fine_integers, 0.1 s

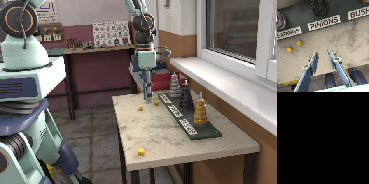R 408 152 874, 0 0 -100, 16 -99 0, 35. Base. Camera 386 -831 1206, -1 95 -30, 100 -1 -6
40849,15244,87377,31276,2484,54,3477,0,0,0

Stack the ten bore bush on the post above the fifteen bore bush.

38536,18266,85477,31312,2496,10,3476,-18,-17,0
